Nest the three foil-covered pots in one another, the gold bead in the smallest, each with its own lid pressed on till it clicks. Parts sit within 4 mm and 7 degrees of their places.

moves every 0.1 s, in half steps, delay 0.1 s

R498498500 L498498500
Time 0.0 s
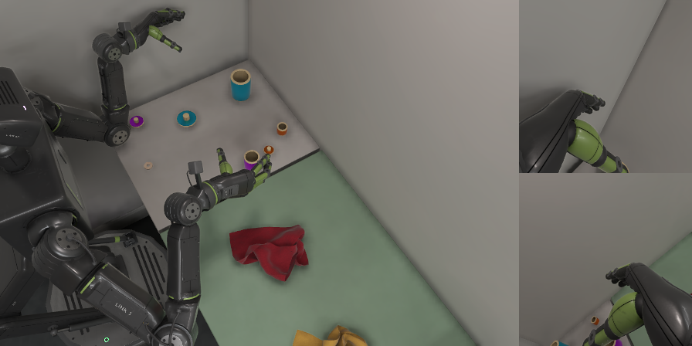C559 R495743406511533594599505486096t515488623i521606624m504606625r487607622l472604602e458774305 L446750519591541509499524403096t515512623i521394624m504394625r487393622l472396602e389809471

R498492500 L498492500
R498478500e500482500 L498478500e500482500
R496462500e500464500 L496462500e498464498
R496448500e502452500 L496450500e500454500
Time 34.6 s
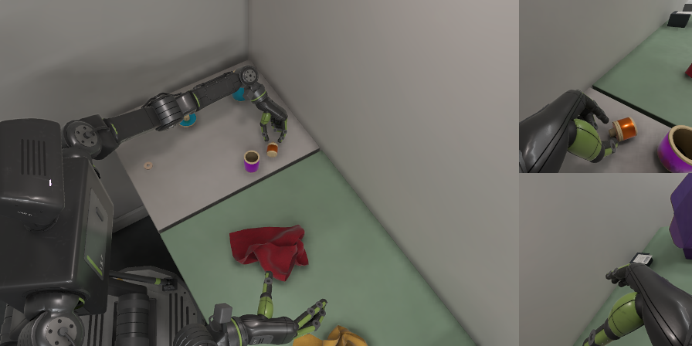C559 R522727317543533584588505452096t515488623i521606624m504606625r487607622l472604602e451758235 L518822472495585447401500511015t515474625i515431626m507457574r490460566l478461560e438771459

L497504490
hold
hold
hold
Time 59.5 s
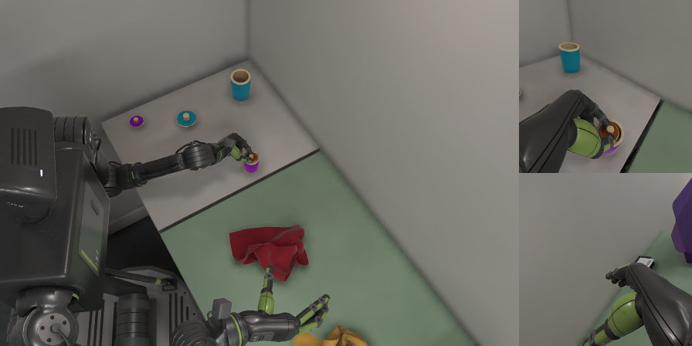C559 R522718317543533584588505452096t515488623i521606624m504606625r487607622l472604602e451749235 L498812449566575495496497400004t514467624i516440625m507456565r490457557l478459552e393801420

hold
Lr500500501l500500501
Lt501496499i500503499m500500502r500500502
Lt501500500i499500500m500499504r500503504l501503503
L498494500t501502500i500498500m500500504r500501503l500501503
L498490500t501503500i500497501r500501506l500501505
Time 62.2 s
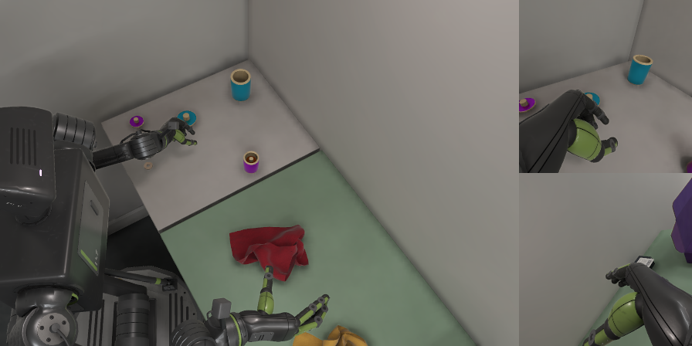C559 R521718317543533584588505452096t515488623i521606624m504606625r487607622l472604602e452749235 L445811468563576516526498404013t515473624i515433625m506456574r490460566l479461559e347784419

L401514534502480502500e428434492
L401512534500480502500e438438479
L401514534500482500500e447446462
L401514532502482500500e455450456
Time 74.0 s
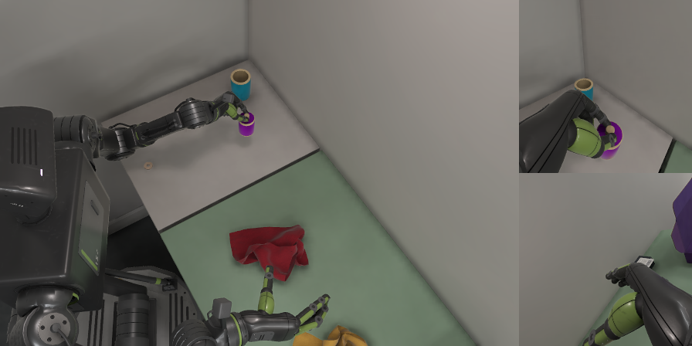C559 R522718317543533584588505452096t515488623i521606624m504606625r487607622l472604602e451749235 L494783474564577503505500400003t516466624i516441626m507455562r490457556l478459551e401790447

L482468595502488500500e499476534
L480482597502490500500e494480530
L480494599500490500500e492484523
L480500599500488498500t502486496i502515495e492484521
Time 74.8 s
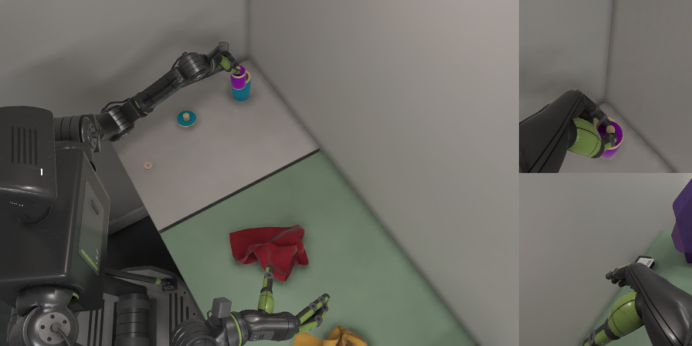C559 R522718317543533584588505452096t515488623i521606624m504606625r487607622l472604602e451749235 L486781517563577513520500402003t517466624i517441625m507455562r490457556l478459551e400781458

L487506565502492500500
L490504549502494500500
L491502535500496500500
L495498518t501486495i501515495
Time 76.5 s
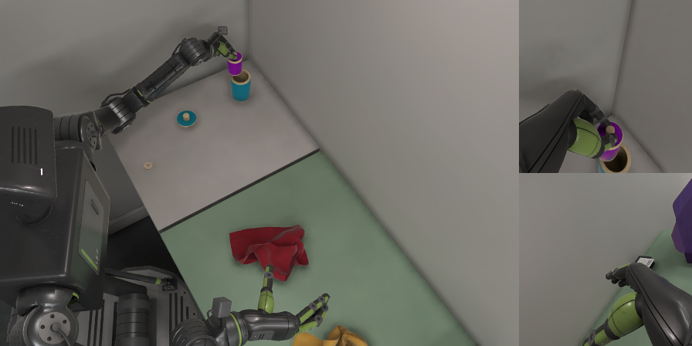C559 R521718317543533584588505452096t515488623i521606624m504606625r487607622l472604602e451749235 L485783529562577516525500403004t517467624i516441626m507455563r490458556l478459551e401778461

L520504478
L516508481
L507508489
L500510496
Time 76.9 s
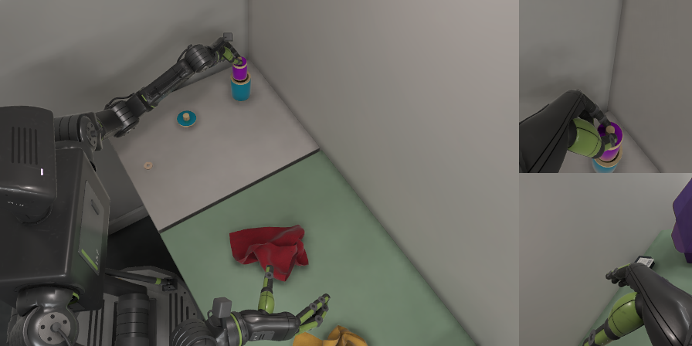C559 R522718317543533584588505452096t515488623i521606624m504606625r487607622l472604602e451749235 L489785525563576517525501403004t517467624i516441626m507455563r490458556l478459551e403780459

L498512500
L496514498
L498508498
Lt500492498
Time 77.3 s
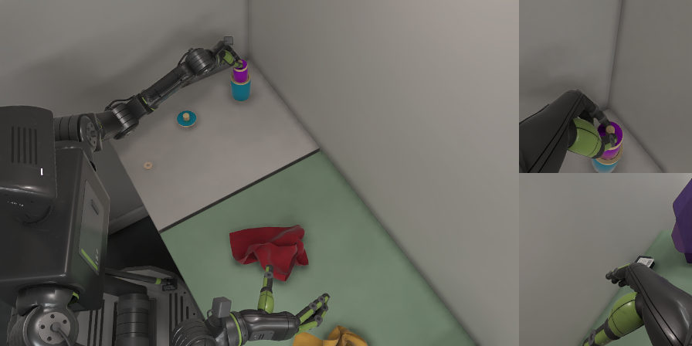C559 R521718317543533584588505452096t515488623i521606624m504606625r487607622l472604602e451749235 L489788526563576516525500403004t517467624i516441626m507455563r490458556l478459551e403781458

L498496498
hold
hold
hold
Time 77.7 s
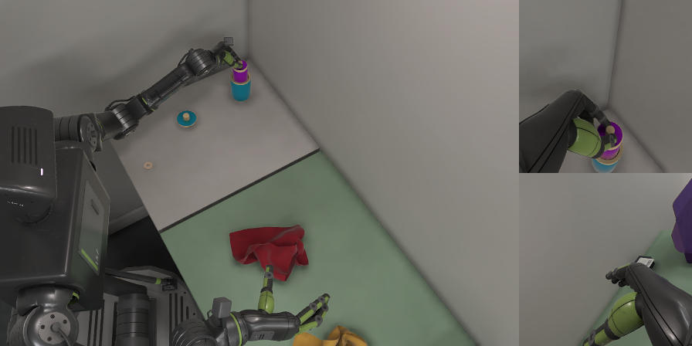C559 R522718317544533584588505452096t515488623i521606624m504606625r487607622l472604602e451749235 L489788526563576516525501403004t516467624i516441626m507455563r490458556l478459551e403781458

L498514498
L498532498
L498544498
L498548498e493510487
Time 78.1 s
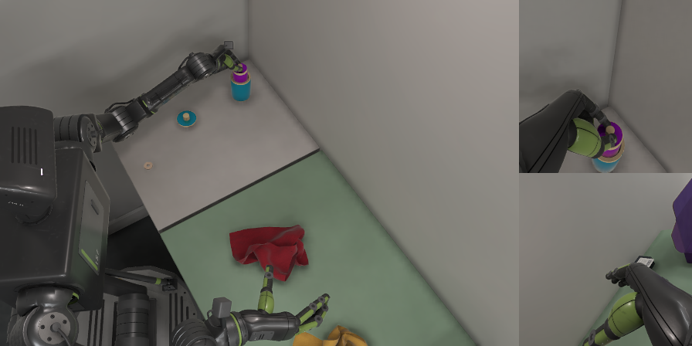C559 R522718317543533584588505452096t515488623i521606624m504606625r487607622l472604602e451749235 L489794526563576516525500403004t516467624i516441626m507455563r490458556l478459551e402783456

L498548498e493510489
L498540498
L498532498
L498520498
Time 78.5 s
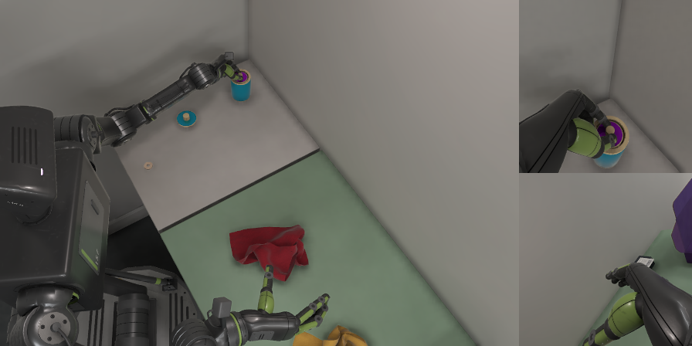C559 R522718317544533584588505452096t515488623i521606624m504606625r487607622l472604602e451749235 L489804526563576516525500403004t516467624i516441626m507455563r490458556l478459551e401785454

L498510498
hold
hold
Lt500494499i501507498
Lt500498499i500502499
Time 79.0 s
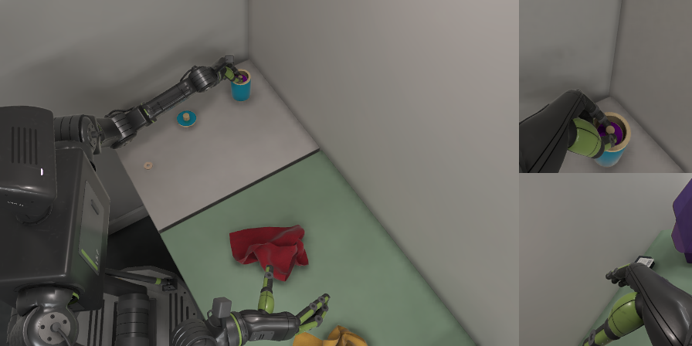C559 R522718317544533584588505452096t515488623i521606624m504606625r487607622l472604602e451749235 L489805525563576516525501403004t516467625i516441626m507455563r490458556l478459551e401786453

Lt500501500i500499500
Lt500503500i499497500
Lt500505500i499495500
hold
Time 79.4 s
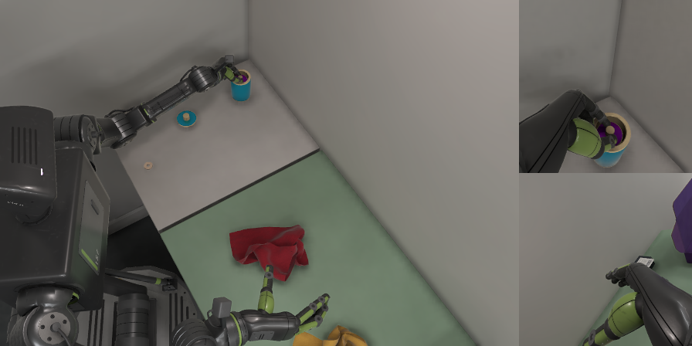C559 R522718317543533584588505452096t515488623i521606624m504606625r487607622l472604602e451749235 L489805525563576516525501403008t516469625i515438626m507455563r490458556l478459551e401786453

hold
Lt500504500
Li500497500
L498496500t500504500
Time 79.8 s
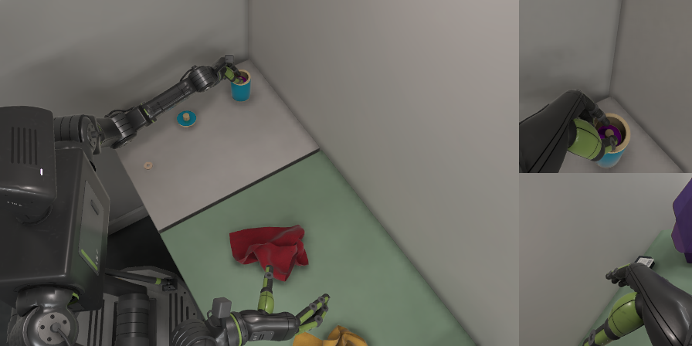C559 R522718317543533584588505452096t515488623i521606624m504606625r487607622l472604602e451749235 L489805525563576517525501403010t517470624i515437625m507455563r490458556l478459551e401786453

L498490500t499505501i499496501
L498478500i499496501
L498468500t498502501i500499500m499502511r500502510l501502509
L498460500t499494499i501506498m499502510r500502509l501502508
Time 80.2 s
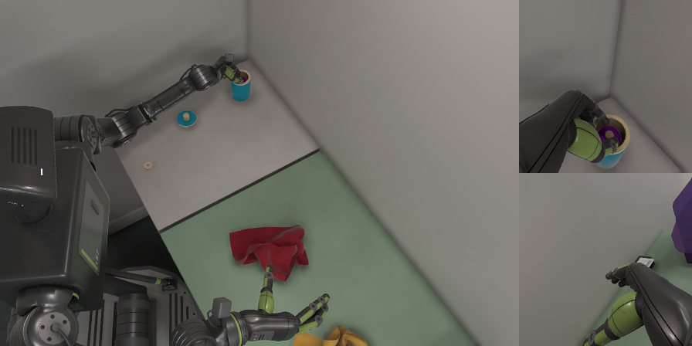C559 R522718317543533584588505452096t515488623i521606624m504606625r487607622l472604602e451749235 L489802526563576516525500403016t516475625i515433626m507455564r490458557l478459552e401785454

L498456498t499496500i500502500m500500504r500501504l500501503
L498470498m500500502r500500502l500500502
Li500498500m500500502
hold
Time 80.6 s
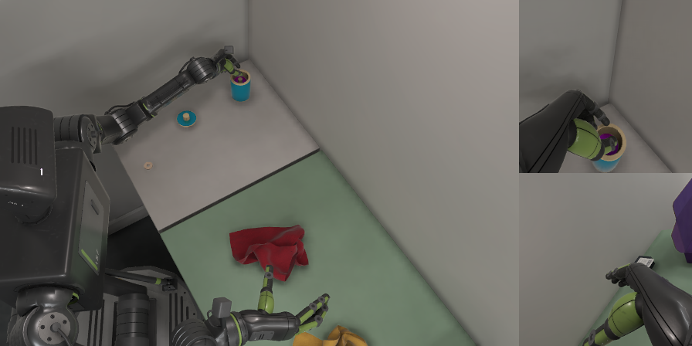C559 R522718317543533584588505452096t515488623i521606624m504606625r487607622l472604602e451749235 L489796526563576516525500403010t515471625i515435626m506457572r490460565l479461559e402784456

hold
L477498488t500505499i499495500m500500501
L456498476500498500500t500506499i499494500e455512488
L435498465500494498500t500505500e440518477
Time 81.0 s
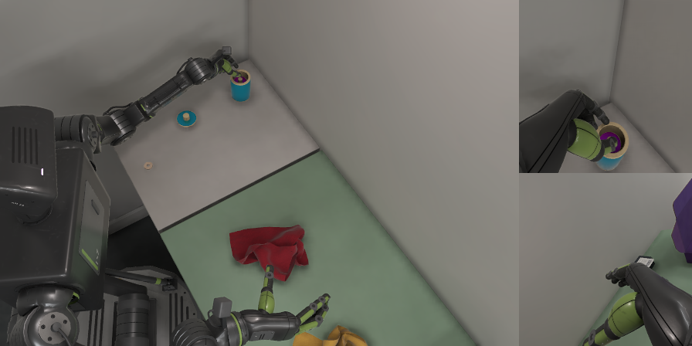C559 R522718317543533584588505452096t515488623i521606624m504606625r487607622l472604602e451749235 L484796523562576517525501403016t515475624i515431625m506457574r490460566l479461560e397785454

L423496458500492496500i500498500e433524466
L416498453500492498500e429524456
L414500451500492498500e428522450
L414508451502492496500e427520442
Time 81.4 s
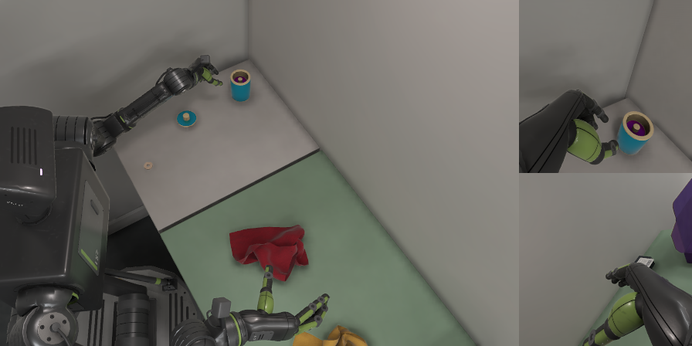C559 R521718317544533584588505452096t515488623i521606624m504606625r487607622l472604602e451749235 L465796512563575522532500405019t515477625i515429625m506457574r490460566l479461560e382790445

L416522453500492496500e429518432
L421536457500490498500e434514424
L427550460500490498500e440510421
L435558463500492498500e446508419
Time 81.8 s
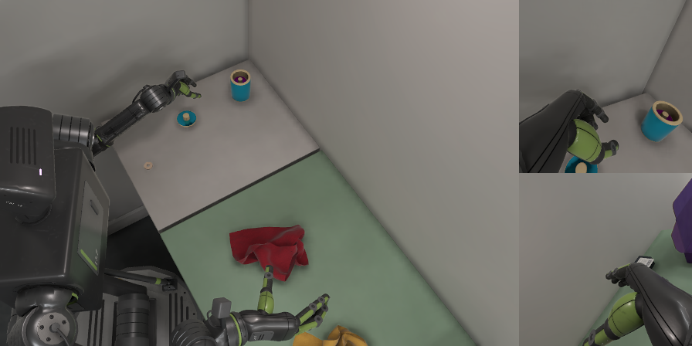C559 R521718317543533584588505452096t515488623i521606624m504606625r487607622l472604602e451749235 L450803504563573526538500407019t515477625i515429625m506457574r490460566l479461560e367793429

L442558467500492498500e447496433
L454550474502494498500e447484462
L465538481500496498500e455482480
L483520491e477488492
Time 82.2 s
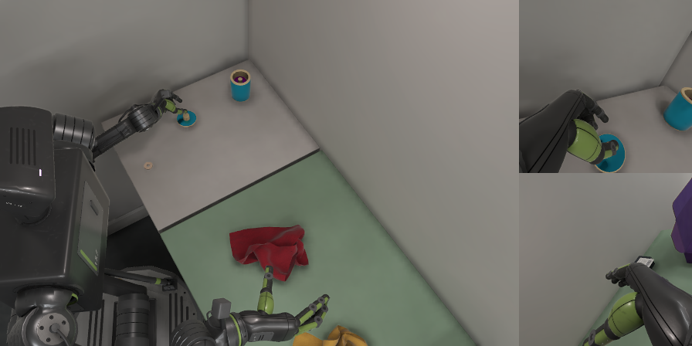C559 R521718317543533584588505452096t515488623i521606624m504606625r487607622l472604602e451749235 L439814498563572529542500409019t515477625i515429625m506457574r490460566l479461560e356791419

L494506498e492496499
Le498500500
hold
hold
hold
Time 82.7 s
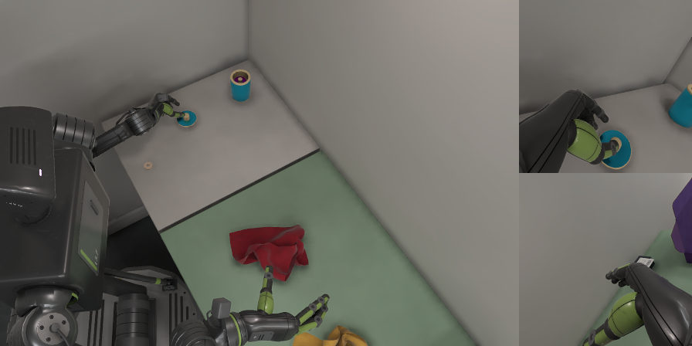C559 R521718317544533584588505452096t515488623i521606624m504606625r487607622l472604602e451749235 L439815498563572529542500409019t515477625i515429625m506457574r490460566l479461560e356790419

hold
L502500502
hold
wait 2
L511508493e499498508
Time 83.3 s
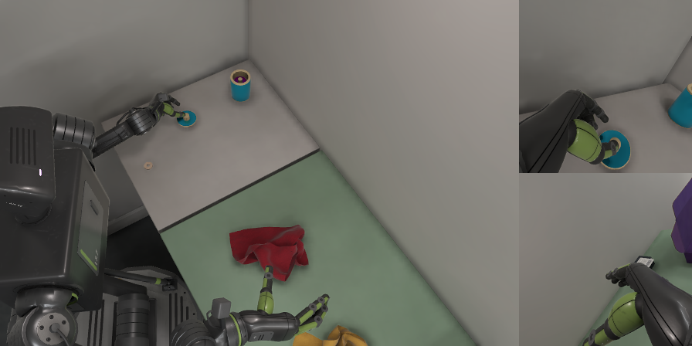C559 R521718317544533584588505452096t515488623i521606624m504606625r487607622l472604602e451749235 L439815498563572529542500409019t515477625i515429625m506457574r490460566l479461560e356790419

L521518486e503498514
L517524487e505502506
L509524493e506506495
L504522496e505506492
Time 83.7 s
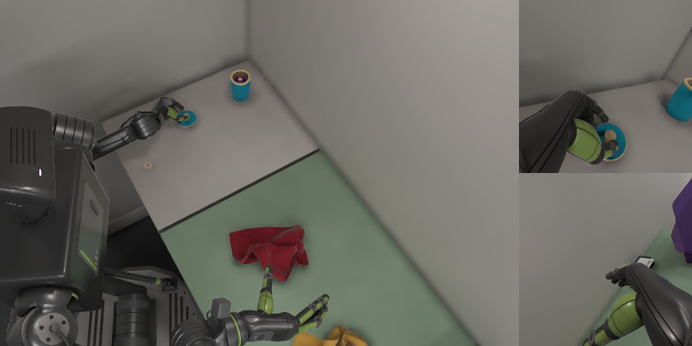C559 R521718317544533584588505452096t515488623i521606624m504606625r487607622l472604602e451749235 L442820496563572529542500409019t515477625i515429625m506457574r490460566l479461560e357791420

L500518500e504502494
L500514500e502502494
L498510500e502502496
L498506500e500502498
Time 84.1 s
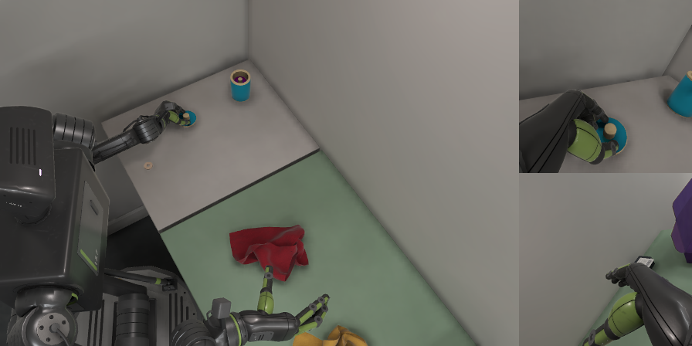C559 R521718317544533584588505452096t515488623i521606624m504606625r487607622l472604602e451749235 L443823496563572529542500409019t516477625i515429625m506457574r490460566l479461560e358791419

hold
hold
Lt499494500i500504500
L500502500
Lt499494500
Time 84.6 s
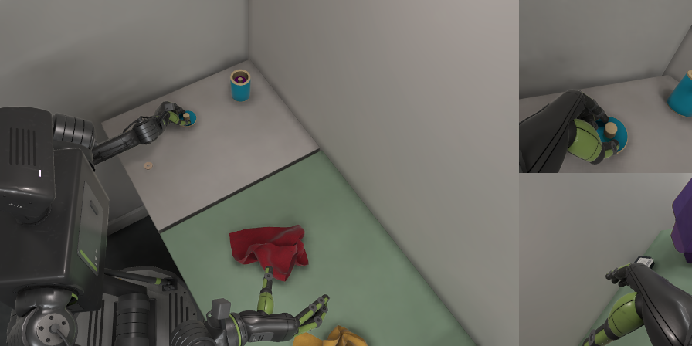C559 R521718317544533584588505452096t515488623i521606624m504606625r487607622l472604602e451749235 L443823496563572529542500409015t516474625i516431625m506457574r490460566l479461560e358791419

Lt499494500i500505500
hold
Lt498494499i499505500
Lt499498499i500506500
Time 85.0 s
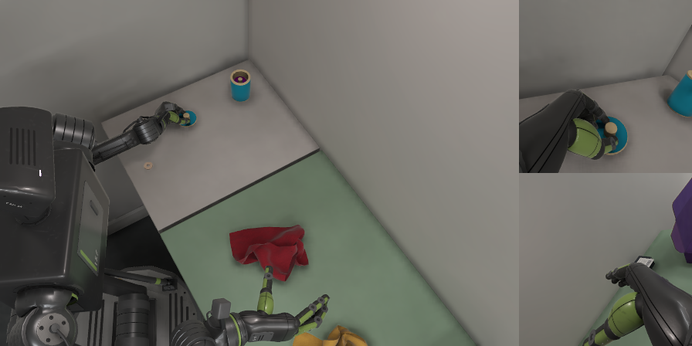C559 R521718317544533584588505452096t515488623i521606624m504606625r487607622l472604602e451749235 L443823496563572529542500409010t517470625i516434626m506457574r490460566l479461560e358791419

Li500507499
L500500502t499498499i500503499
L502488502t500490497i501509497m500500499r500500499l500500499
L504470504500500500500t501482495i502515495m500500497r500500497l500500497
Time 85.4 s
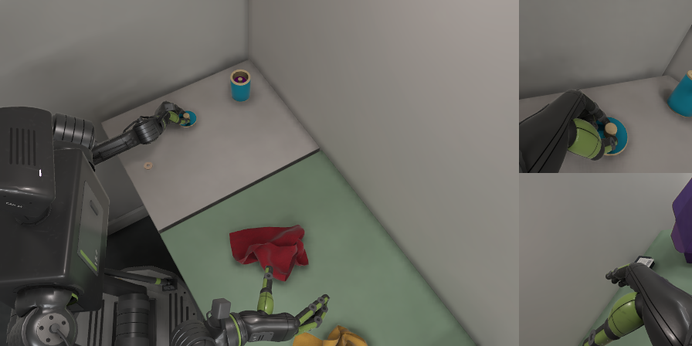C559 R521718317544533584588505452096t515488623i521606624m504606625r487607622l472604602e451749235 L443822496563572529542500409008t515470624i515437626m506457574r490460566l479461560e358791420

L513450509500502500500l501500497e500492530
L523436516500506500500t501489497i502509497m500500497r500500497e504488548
L530422523500508500500m500500497r500500497l501499498e511486561
L538410527500510500500m500500497l500500498e522484572
